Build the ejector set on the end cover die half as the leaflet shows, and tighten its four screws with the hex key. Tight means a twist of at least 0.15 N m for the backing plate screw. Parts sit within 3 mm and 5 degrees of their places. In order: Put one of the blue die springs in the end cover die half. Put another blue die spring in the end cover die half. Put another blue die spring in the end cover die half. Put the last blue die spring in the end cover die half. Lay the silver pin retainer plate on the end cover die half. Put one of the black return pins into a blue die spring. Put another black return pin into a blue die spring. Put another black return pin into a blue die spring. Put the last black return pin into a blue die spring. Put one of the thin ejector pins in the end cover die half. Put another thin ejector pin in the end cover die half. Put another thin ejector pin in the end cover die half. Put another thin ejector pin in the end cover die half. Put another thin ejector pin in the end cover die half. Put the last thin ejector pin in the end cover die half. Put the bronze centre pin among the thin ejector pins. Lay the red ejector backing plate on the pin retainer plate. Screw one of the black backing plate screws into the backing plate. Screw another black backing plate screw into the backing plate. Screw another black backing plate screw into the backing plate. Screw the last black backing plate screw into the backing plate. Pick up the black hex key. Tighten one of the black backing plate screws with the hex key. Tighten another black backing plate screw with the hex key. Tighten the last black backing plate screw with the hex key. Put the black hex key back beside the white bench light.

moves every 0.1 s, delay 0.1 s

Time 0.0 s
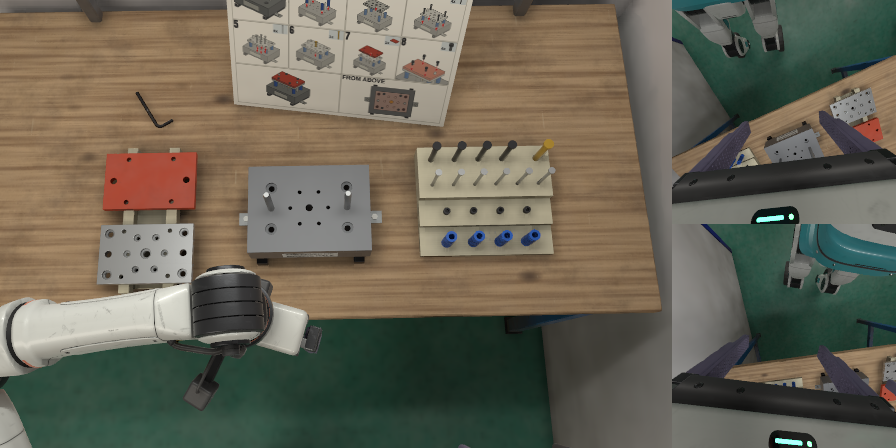C576 R555696224500600500404500527128e616663194 L476708267500600500404500527128e405659254

hold
B504500505
B515500517
B530501533
L499502503 B543502548
R499501504 B552503559
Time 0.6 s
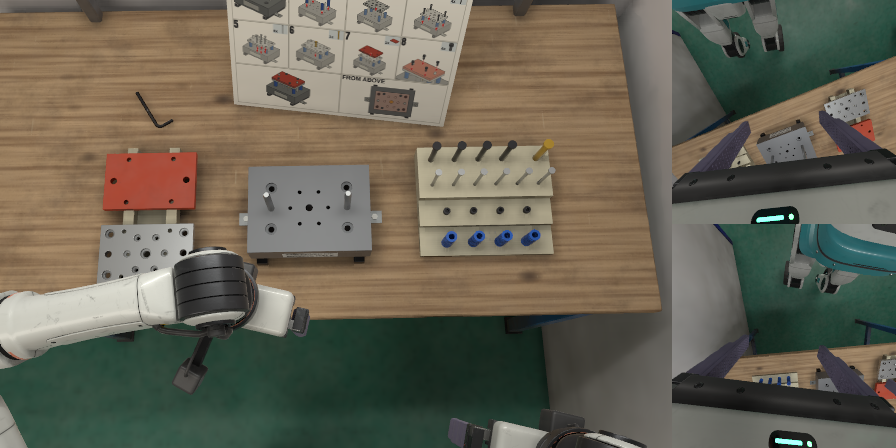C576 R552696240500600500402500518128e614663216 L469708276500600500402500518128e399659257

B558503566
B559503568
B556503564
B550503556
B540502545
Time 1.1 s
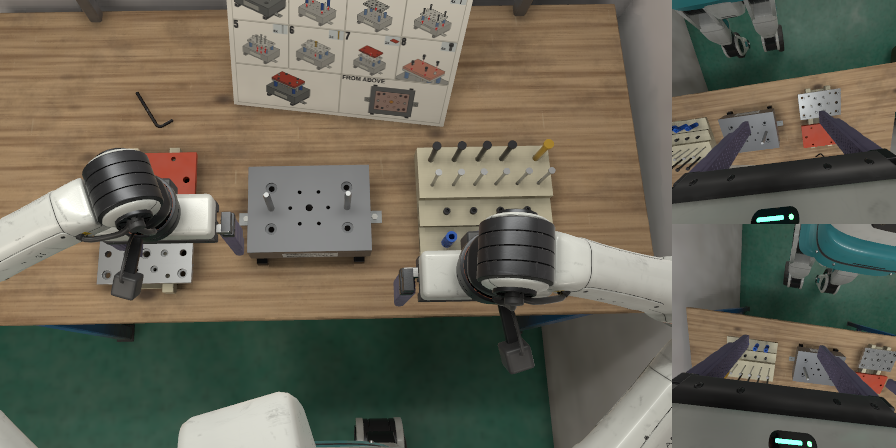C576 R535696283500600500400500494128e601663274 L446708298500600500400500494128e382659263

B527501531
B512501515
R502499497 L502498498
hold
hold
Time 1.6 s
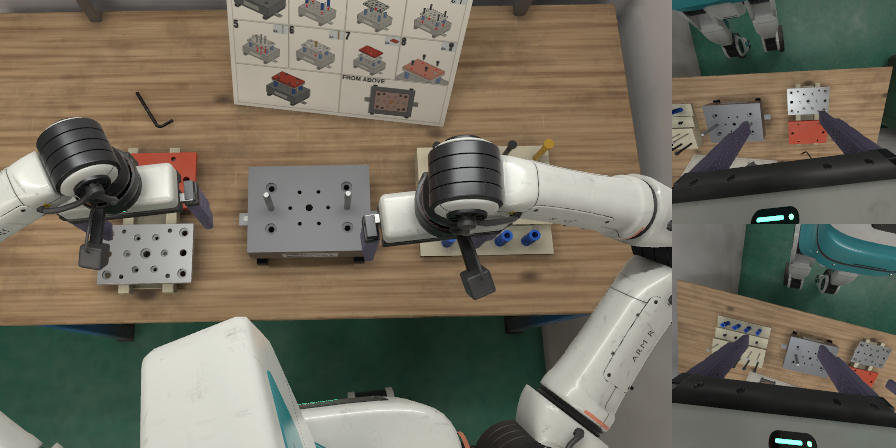C576 R529696292500600500401500488128e596663287 L440708302500600500401500488128e378659263

hold
hold
hold
R500512500e506498495 L500511500
R500527500e512499491 L500525500
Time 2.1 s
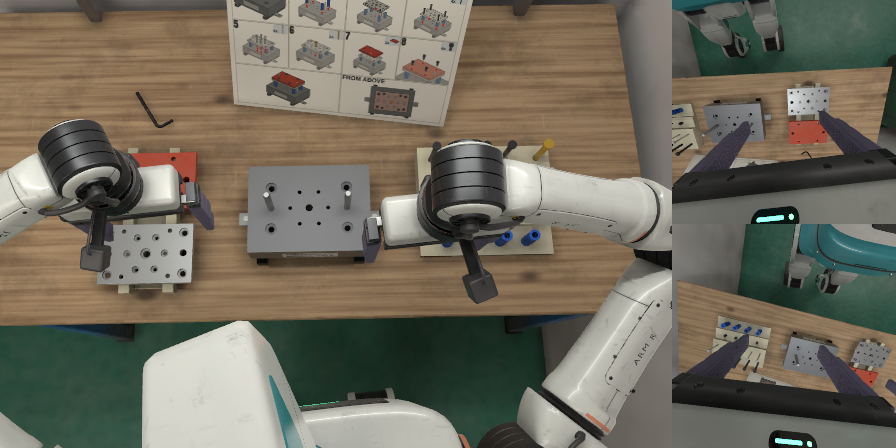C576 R529700292500600500401500488128e597662287 L440711302500600500401500489128e378660264

R500540500e515499488 L500538500
R500548500e515505490 L500547500
R500553500e510516496 L500552500
R500555500e508523499 L500553500
R500555500e506525500 L500552500
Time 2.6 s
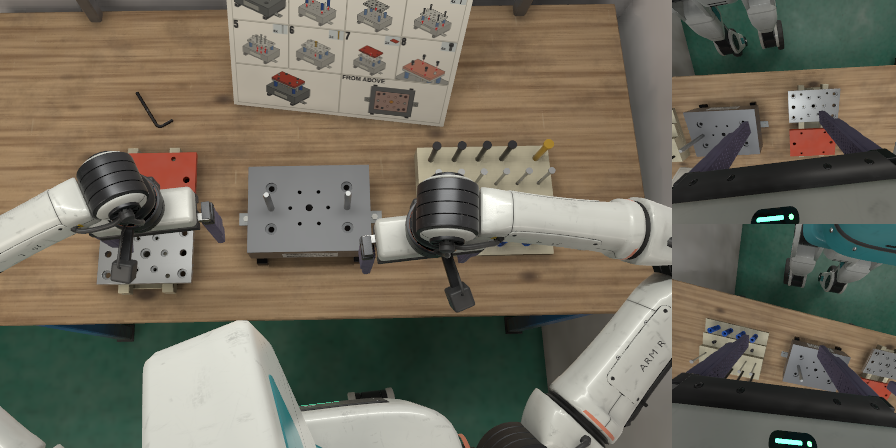C576 R529724292500600500401500488128e603668283 L440735302500600500401500489128e376671264

R500554500e504523500 L499551500500499500500
R500554500e504527500 L497546500500495500500
R500554500e501531500 L494538501501490500500e499511499
R500554500e501518500 L492524501501486500500e495511494
R500554500e499527499 L490512501501483500500
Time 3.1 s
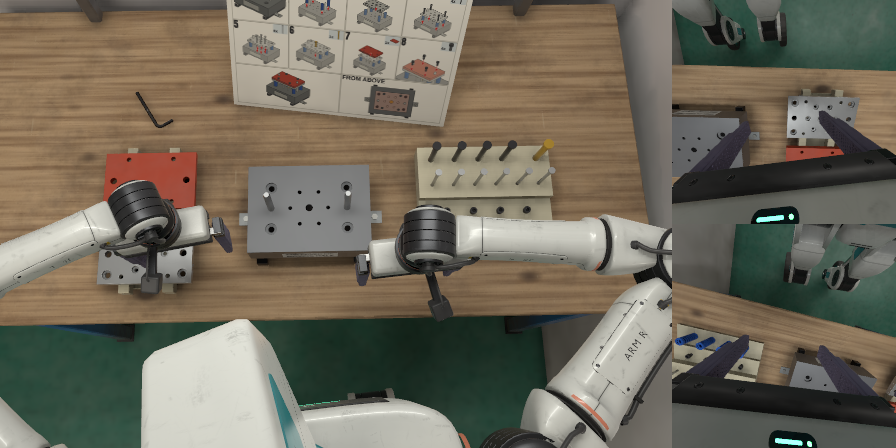C576 R529754292500600499401500488128e604681284 L438757302499600500403499475128e374680263

R501553501e498532498 L489506502500482500500
R504549503500500500460e500524497 L489504502500482500500
R516519513501502500460 L489503502500482500500
R527488523501504500460 L489503501500482500500
R533472529501504500500 L489502502500482500500
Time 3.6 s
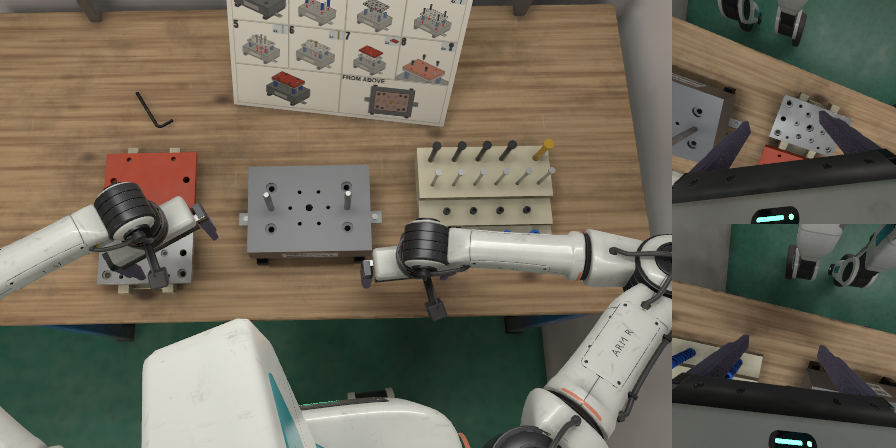C576 R536769298500600500400500491107e608689279 L432759303500600500417499444128e371683260

R535471530500504500460 L490502502500482500500
R534478529499504500460 L489502502500482500500
R532487527500504499465 L489502501500482500500
R522498519 L489503501500482500500
R511507510500501500500 L489503502500482500500e496499494
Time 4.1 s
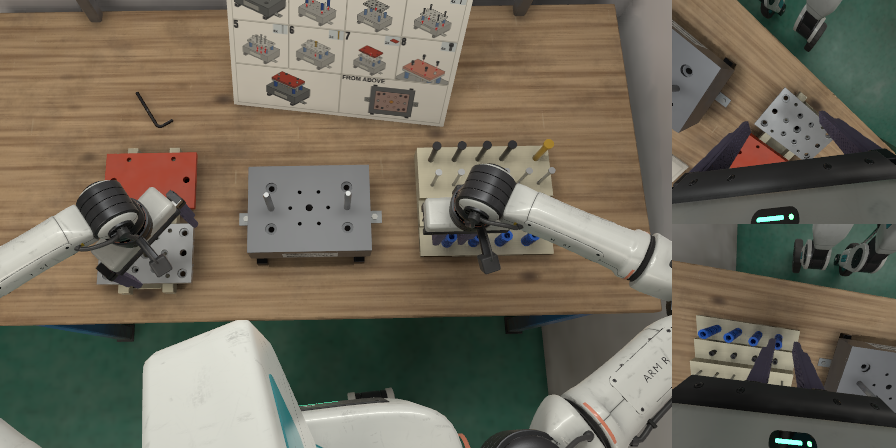C576 R553761312500600500400500498032e615684271 L425761304500600500444500417128e369683256

R504509503 L489502502500482500500e496496495
R501506501e499502501 L489503501500482500500
L489502501500482500500
L489502502500483500500
L490504502500483500500
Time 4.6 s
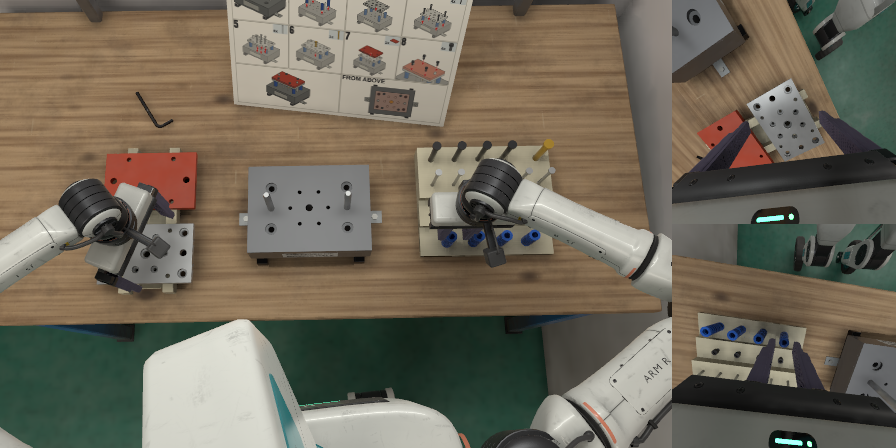C576 R553763313500600500400500498032e615684271 L420762305500600499472500404128e367682253

L490504502500482500500
L490506502500483500500
L491508501500486500500
L494510501500491500500
L497510501500495500500
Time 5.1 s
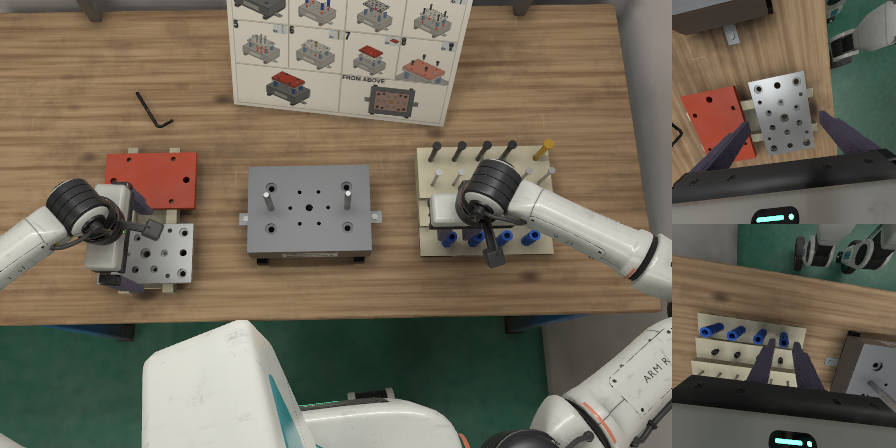C576 R553763313500600500400500498032e615684271 L415766306500600499499499400128e366684251

L499507500500497501500
L499504500
L500502500
hold
hold
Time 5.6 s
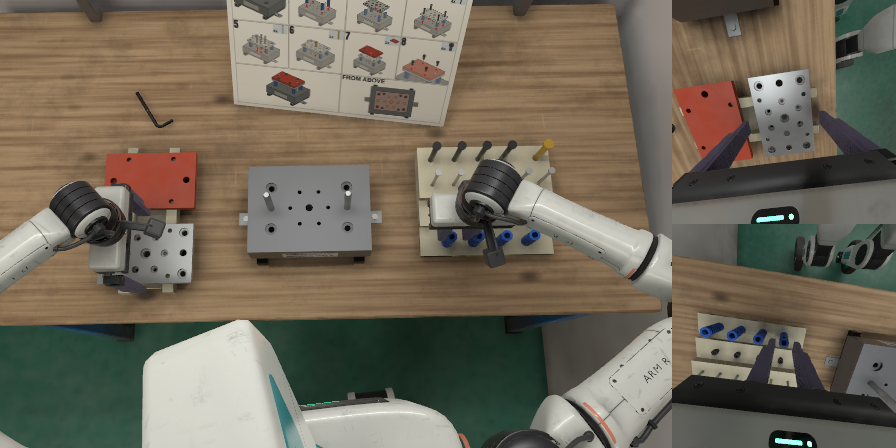C576 R553763313500600500400500498032e615684271 L415768306500600499502499400128e366685252

hold
R500508499
R500515499
R501517499
R501515499
R500509499
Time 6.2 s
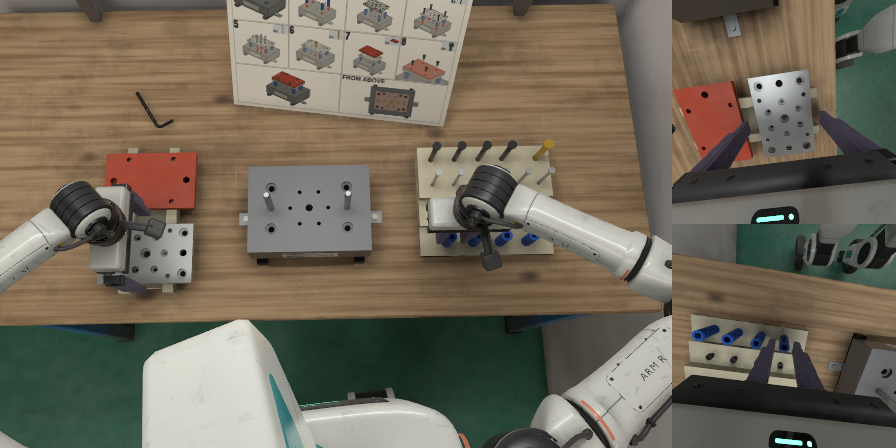C576 R554770312500600500400500498032e615686271 L415768306500600499502499400128e366685252

R500503500
hold
R500500500500500500484
hold
hold
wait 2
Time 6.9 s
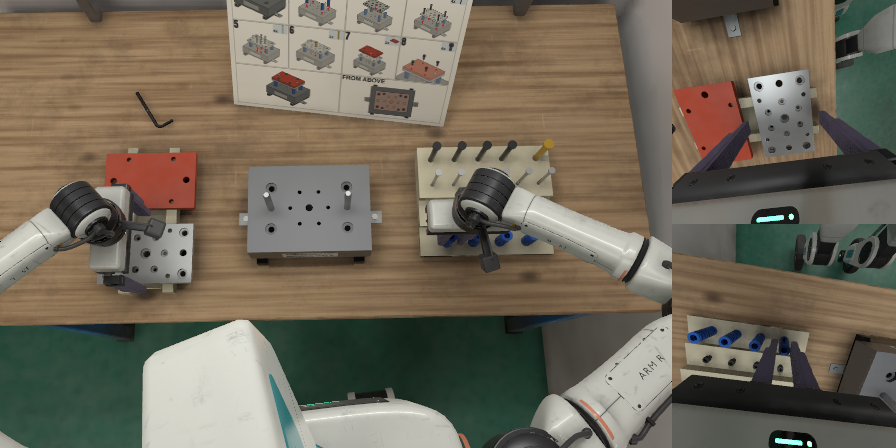C576 R554770312500600500400500498019e615687271 L415768306500600499502499400128e366685252

hold
R500498500
R500488500
R500476500
R498462501
R494454502
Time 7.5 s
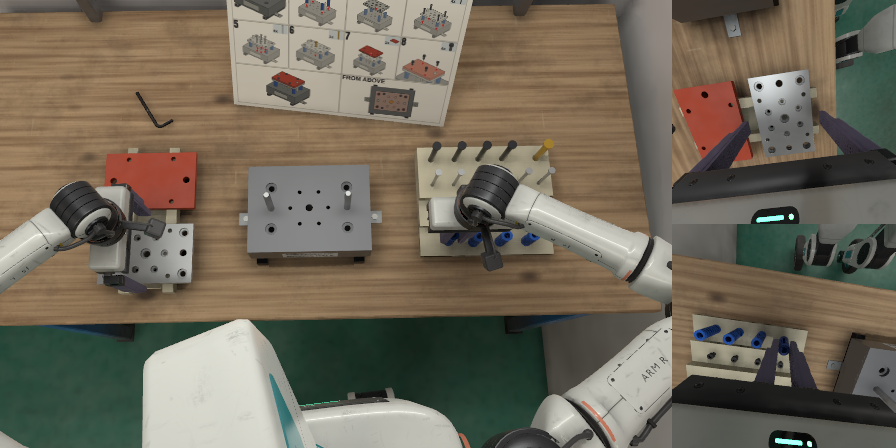C576 R553760312499600500400499498019e615684271 L415768306500600499502499400128e366685252

R481457505
R466465509
R457472511e469487534 Le500501500
R454476512
R454477512
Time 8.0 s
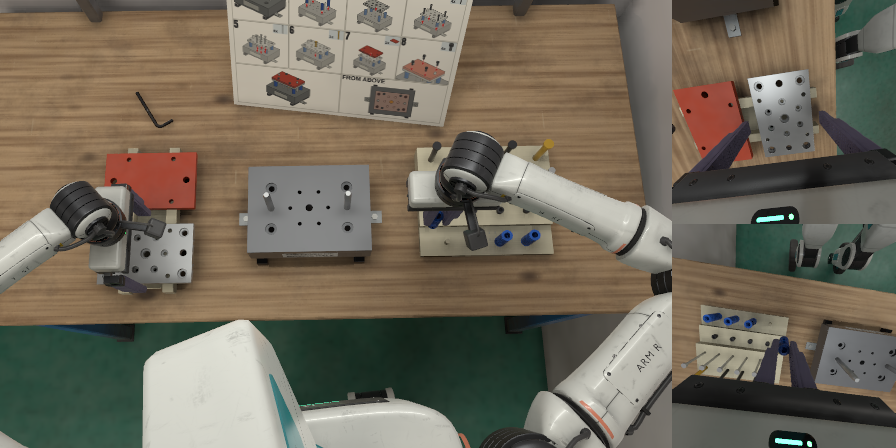C576 R538743316500600499400500498019e603677284 L415768306500600499502499400128e366685252

R454477513
R453477512
R452479512
R451486513
R450495514
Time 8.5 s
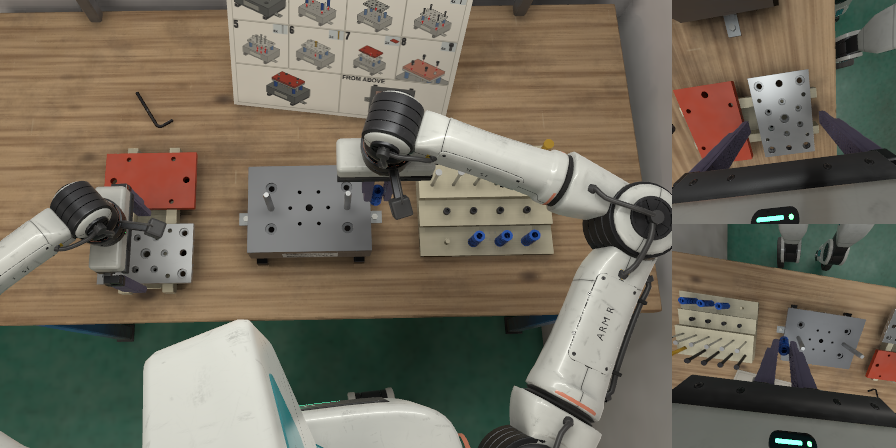C576 R512731323500600499400500498019e579672298 L415768306499600499502499400128e366685252

R449503514
R449509514
R450513514
R451516513
R456523512
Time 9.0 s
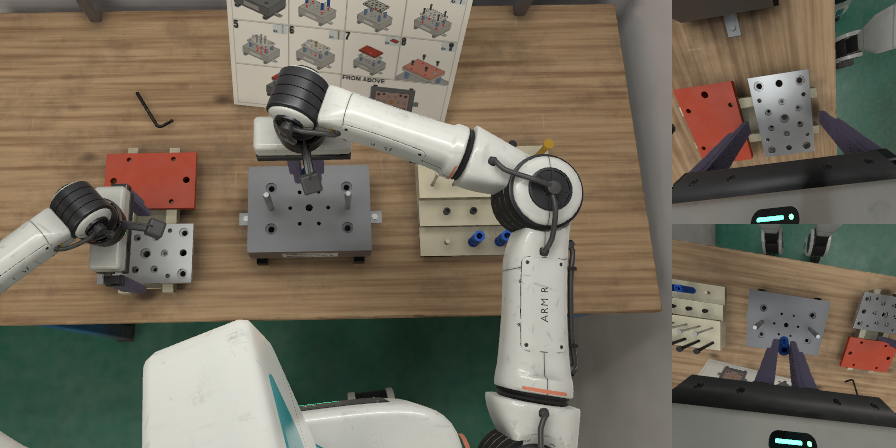C576 R482735331500600499400500498019e551673303 L415768306499600499502499400128e366685252

R463529511
R479534507
R493534503
R501526501
R502515501
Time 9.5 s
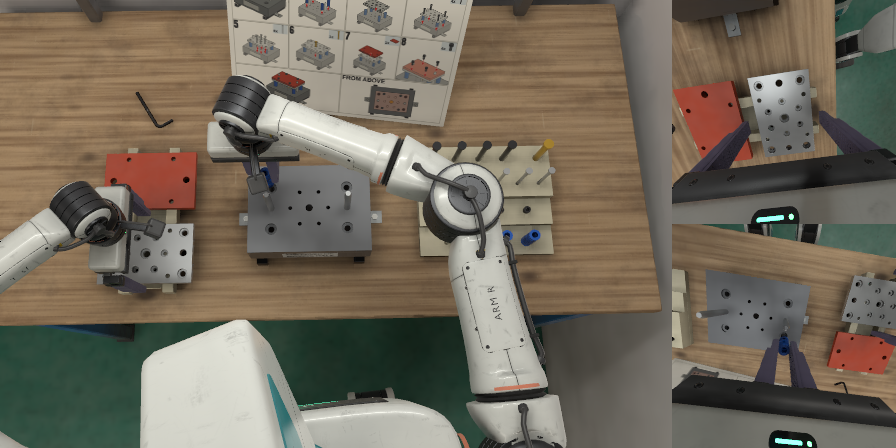C576 R472750334500600499400500498019e540681302 L415768306500600499502499400128e366685252

R500507501
R500504500
hold
R501501500
hold
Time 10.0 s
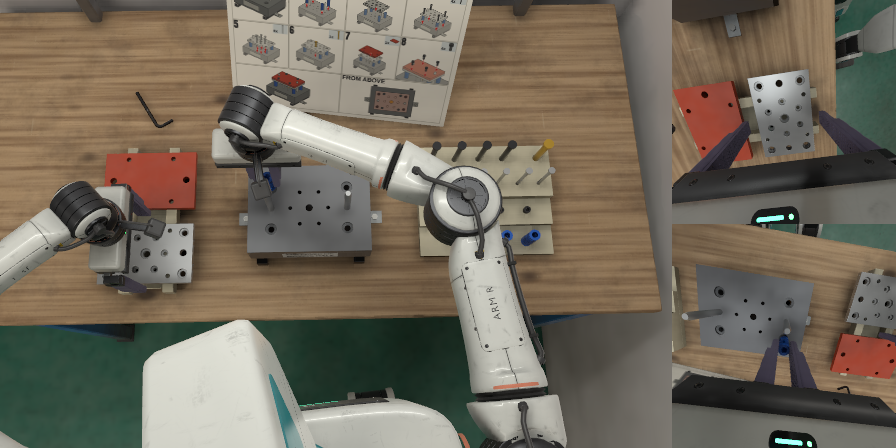C576 R472753334500600500400500498019e540682302 L415768306500600499502499400128e366685252

hold
hold
R500500499
R501500498
R501502499
R501504500
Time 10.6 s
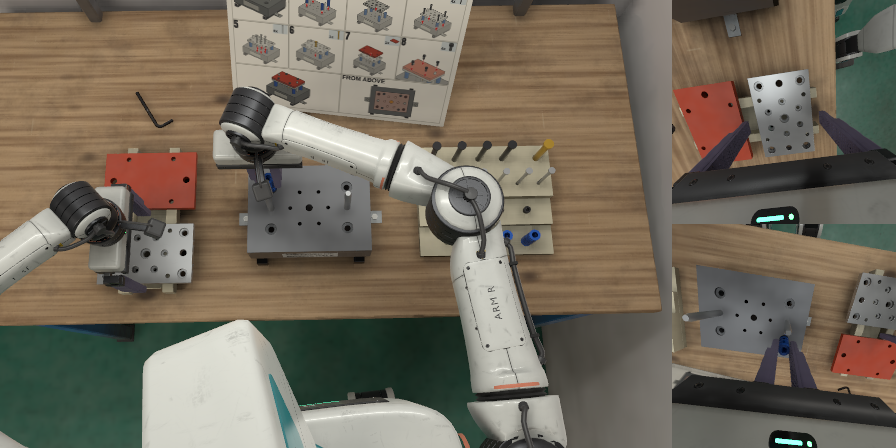C576 R472753334500600500400500498019e541683302 L415768306500600499502499400128e366685252

R500506500
R500506500
hold
hold
R500500500
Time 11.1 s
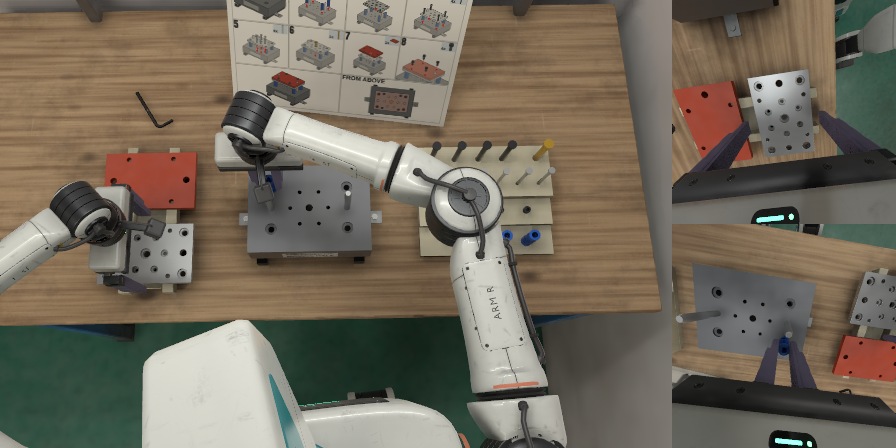C576 R472756334500600500400500498019e541684302 L415768306500600499502499400128e366685252

hold
R500500500500500500514
R500500500500500500511
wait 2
R500498499
R500489499
R500477500
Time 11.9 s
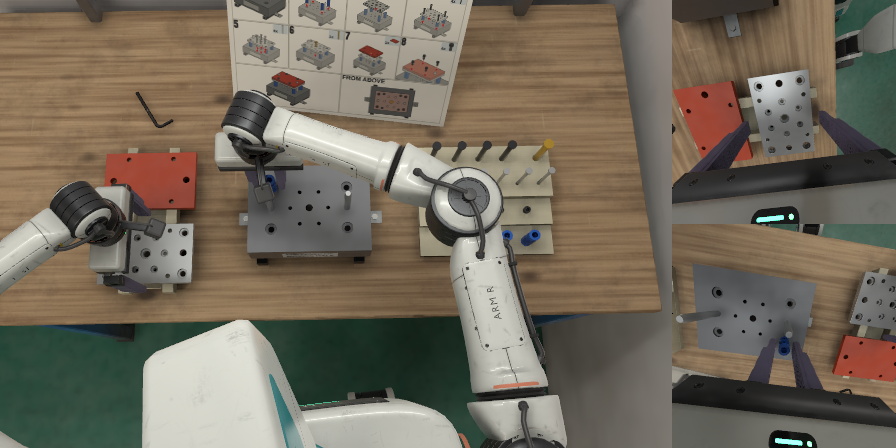C576 R472754334500600500400500498030e541683302 L415768306500600499502499400128e366685252

R501464500
R506458499
R523469495
R541485491e543489503
R550496490
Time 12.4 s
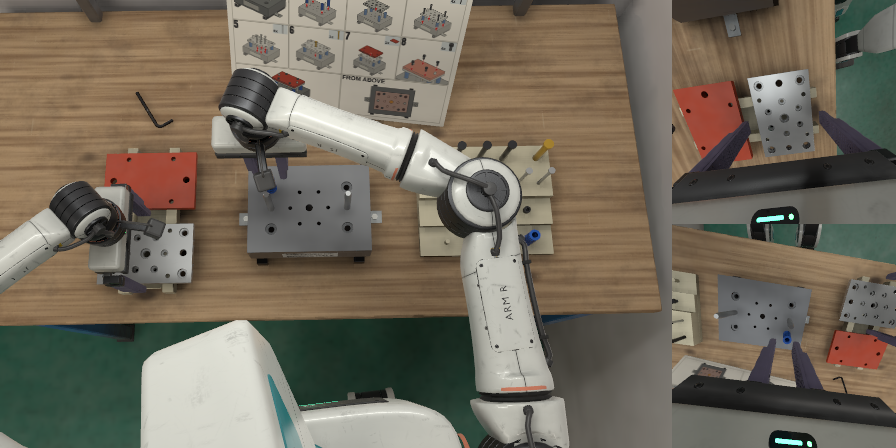C576 R479738332500600500400500498030e552674303 L415768306500600499502499400128e366685252

R552500489
R551503488
R551503488
R552504488499500499500
R551506488
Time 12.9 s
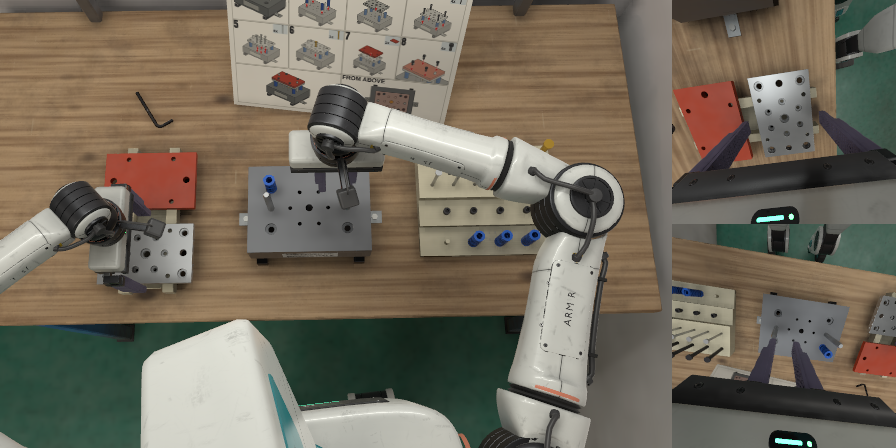C576 R507738326499600501400499498030e580675298 L415768306500600499502499400128e366685252

R550510489
R550514489
R549518489
R548519489
R547519490
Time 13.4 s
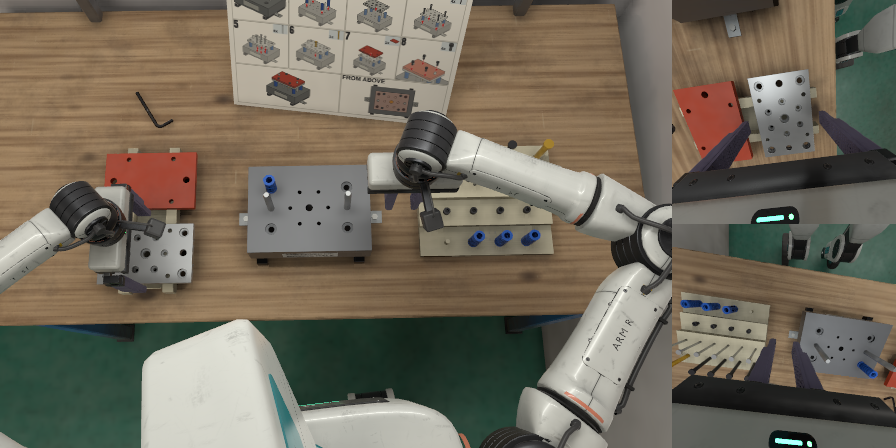C576 R534745320500600500400500498030e603679284 L415768306500600499502499400128e366685252

R547519490
R547519490
R546520489
R541520491
R532520493
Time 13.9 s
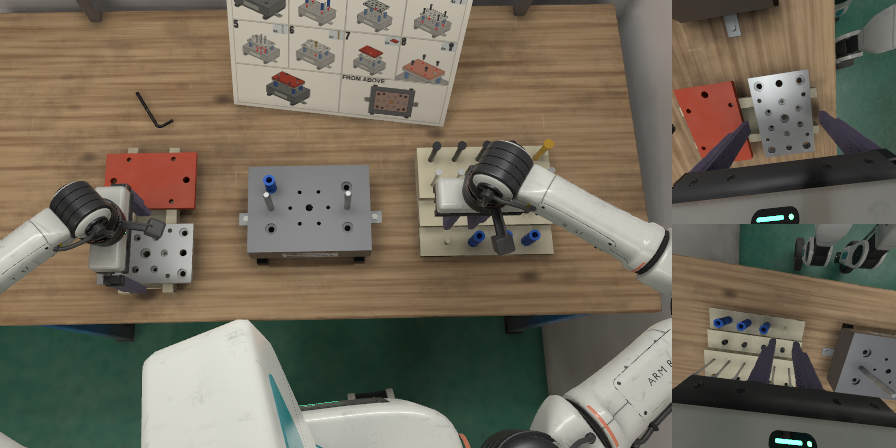C576 R561756314500600500400500498030e619682266 L415768306500600499502499400128e366685252

R519517496
R509513498
R503508499
R500505500
hold
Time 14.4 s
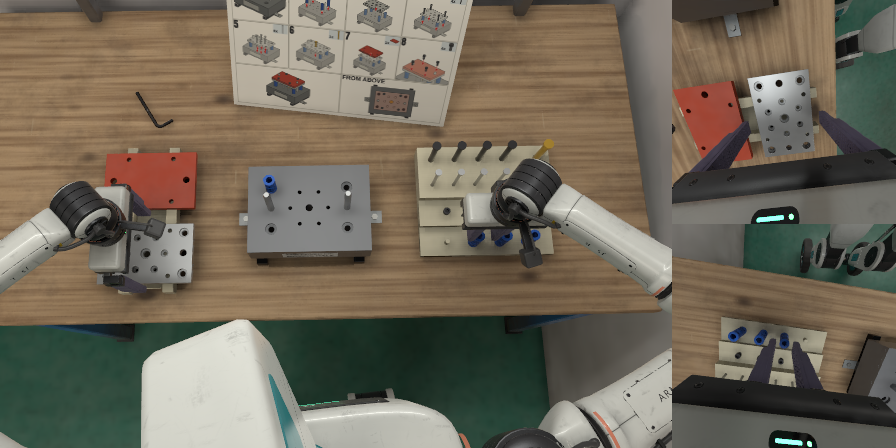C576 R566763312500600500400500498030e621684262 L415768306500600499502499400128e366685252

hold
R500500500
hold
R500501500
R500507500
R500513500
R500515500e498499504
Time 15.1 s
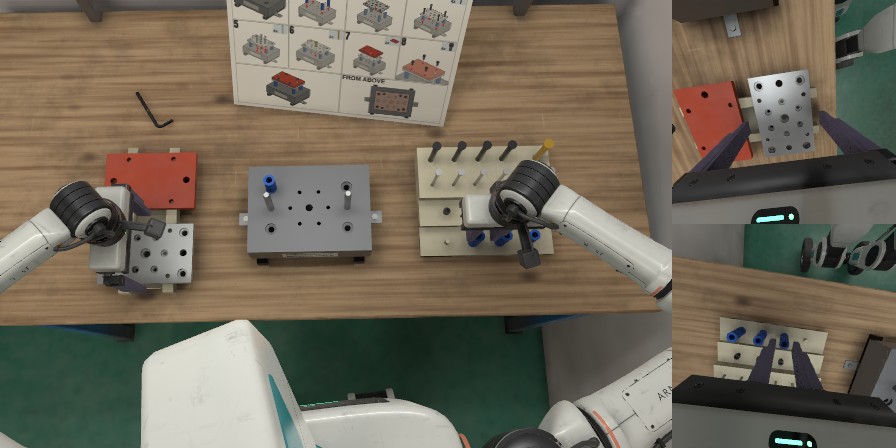C576 R566765312500600500400500498030e620685262 L415768306500600499502499400128e366685252

R500514501e498501503
R500509501e499503501
Re500501500
hold
R500499500500500500486
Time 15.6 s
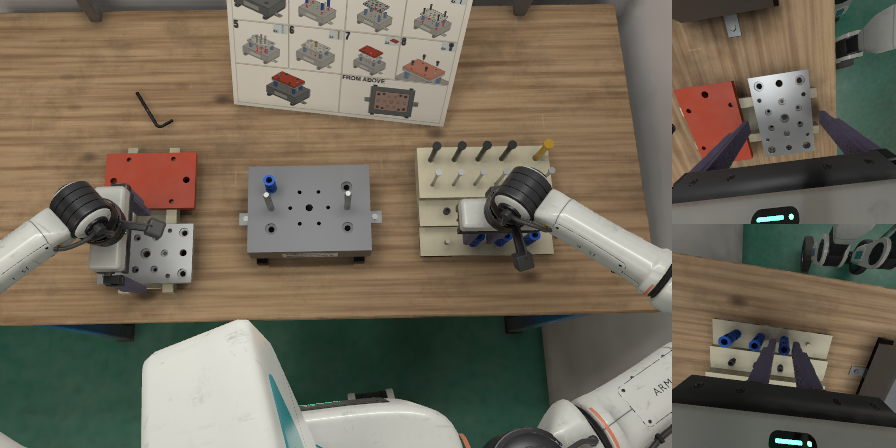C576 R566770313500600500400500498030e620685263 L415768306500600499502499400128e366685252

hold
hold
hold
hold
hold
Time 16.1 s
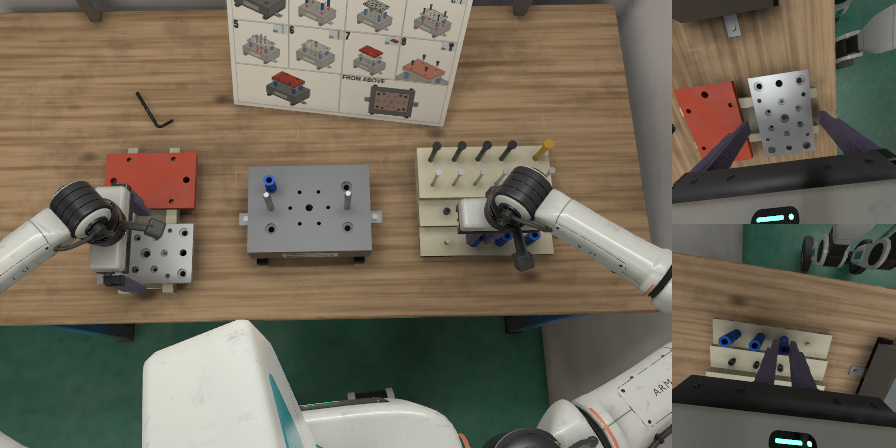C576 R566770313500600500400500498019e620685263 L415768306500600499502499400128e366685252

R500498500500500500497
R500488500500500500497
R499475500500500500497
R497461500500500500497
R492454500
R476462501
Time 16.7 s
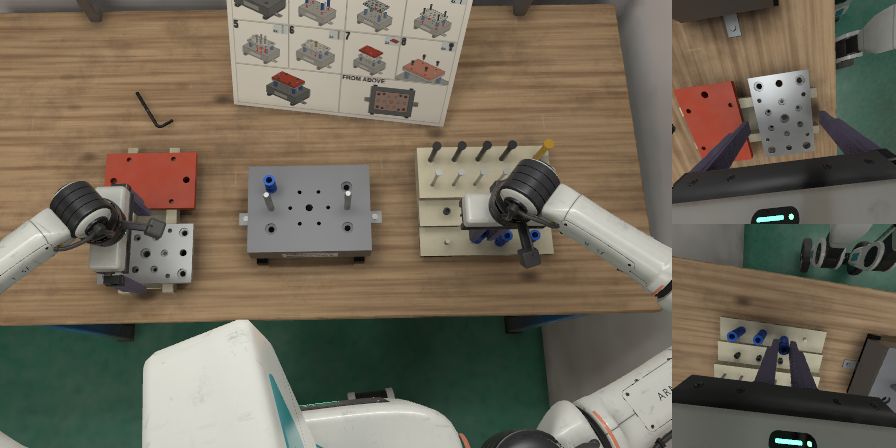C576 R565757312500600500400500498019e621681262 L415768306500600499502499400128e366685252

R459474501
R449483501e475493538
R447487501e469491537
R446488501
R446488501
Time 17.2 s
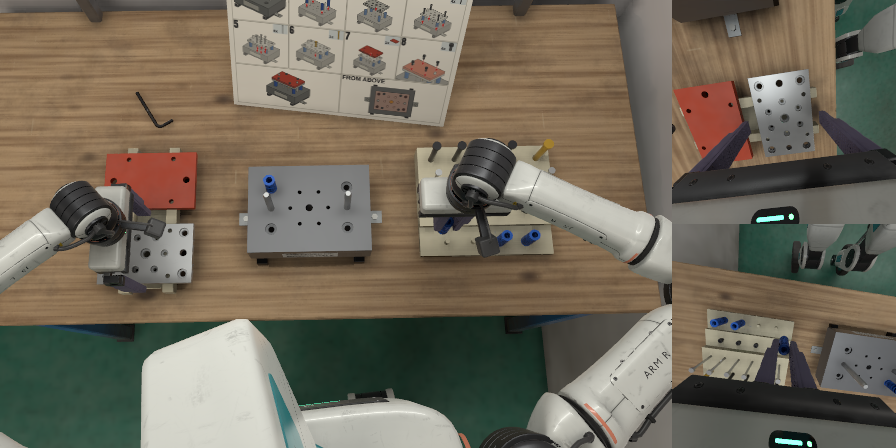C576 R542745313501600500400501498019e606678281 L415768306500600499502499400128e366685252

R446487502501500501497
R447489501500500501497
R447490501500500501497
R446492501
R446495501
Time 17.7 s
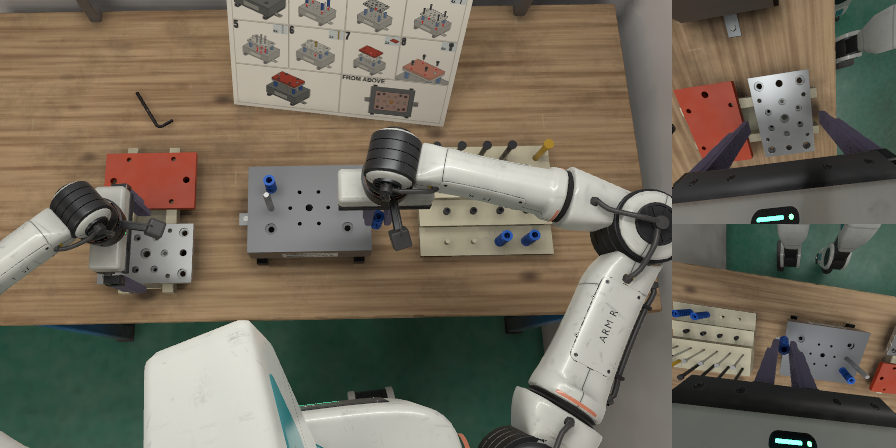C576 R512739314500600500400500498019e582675297 L415768306499600499502499400128e366685252

R446498501
R446499501
R446501501e447496508
R448507501
R454514501
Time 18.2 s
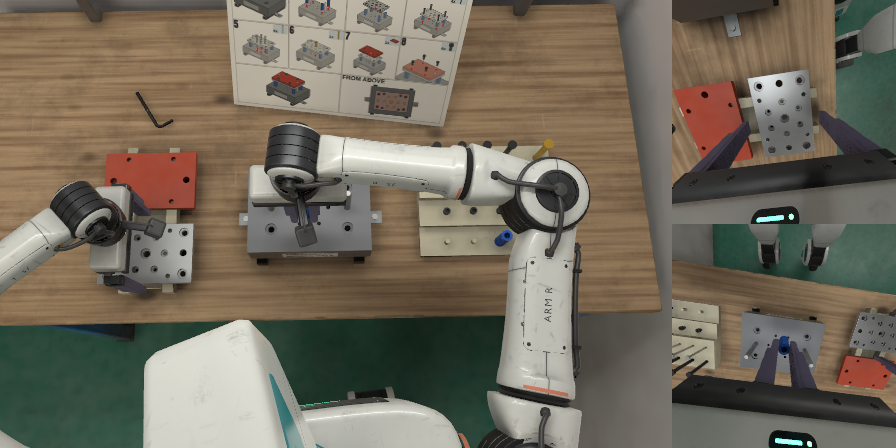C576 R480739315501600499400501498019e554674303 L415768306500600499502499400128e366685252

R472525501
R490532501
R500527501
R501516501
R501508501
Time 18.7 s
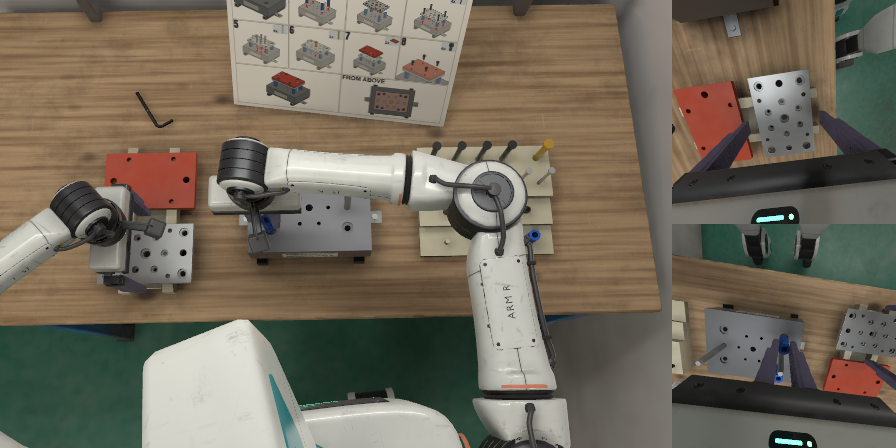C576 R473751315500600500400500498019e547680303 L415768306500600499502499400128e366685252

R500504500
R500502500
hold
hold
hold
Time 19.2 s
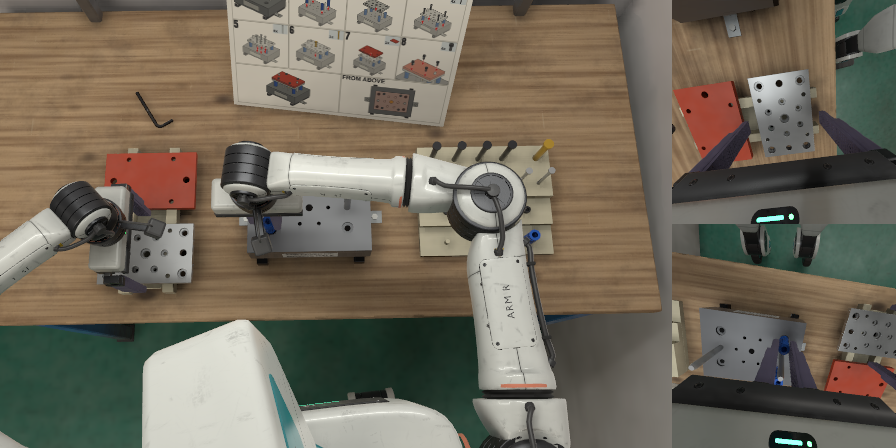C576 R473753315500600500400500498019e547681303 L415768306500600499502499400128e366685252

hold
R500502500
R501505500
R501506500
R500506501
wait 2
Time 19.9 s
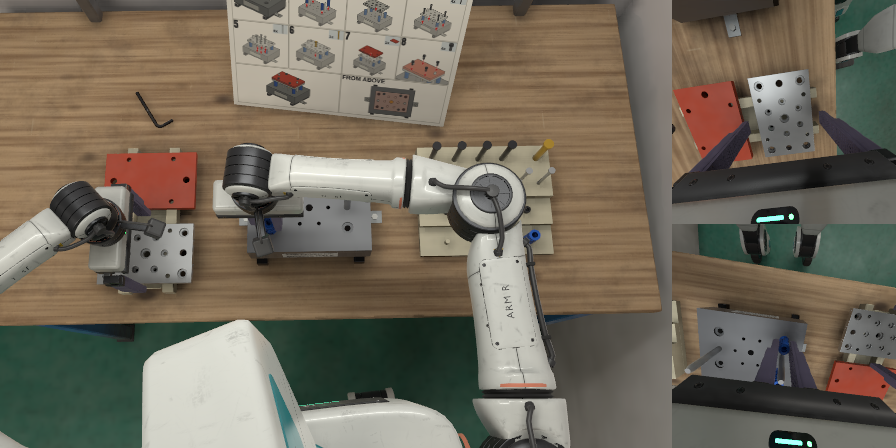C576 R473755315500600500400500498019e547682303 L415768306500600499502499400128e366685252

R500501500500500500515
R500501500500500500511
hold
hold
R500498500
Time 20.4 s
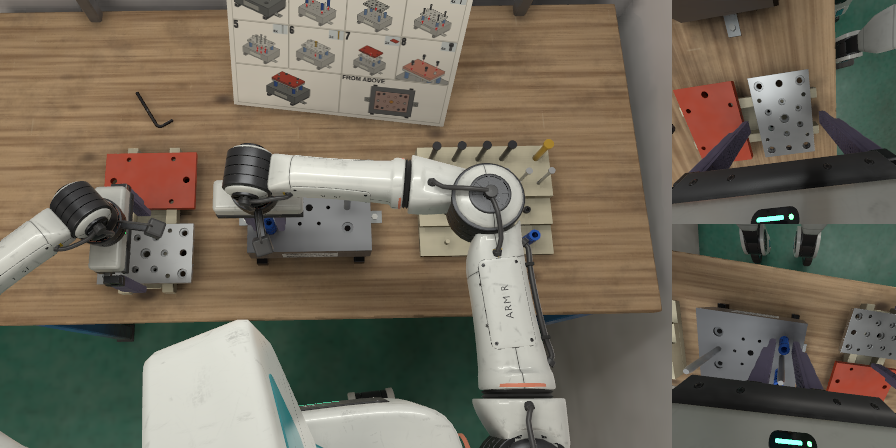C576 R473755315500600500400500498030e547682303 L415768306500600499502499400128e366685252

R500488500
R501475500
R504462500
R510456500
R528470499
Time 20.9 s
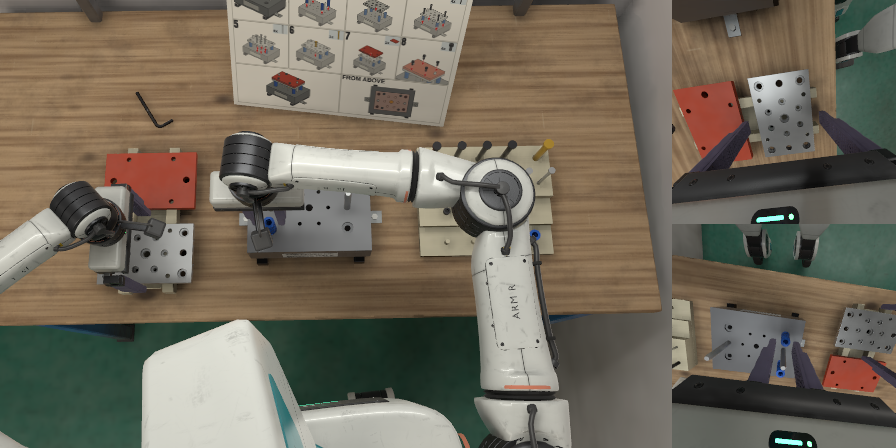C576 R475740315500600500400500498030e549675303 L415768306500600499502499400128e366685252

R546489499
R555499500
R555502500
R555504499
R555505499
